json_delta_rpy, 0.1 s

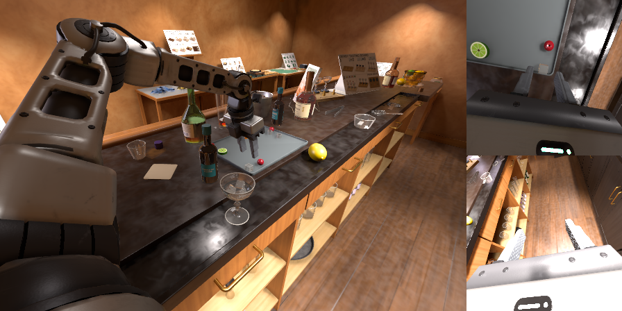R 530 -232 247, 84 12 -53, 14 -99 0, 76. L 509 449 80, 26 0 -97, -2 -100 0, 40. Base. Head 48 30. Camera 101 67 383, 58 64 -50, 74 -67 0

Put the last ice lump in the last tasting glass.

{"left": {"position": {"x": -0.6, "y": -0.5, "z": -7.0}}}
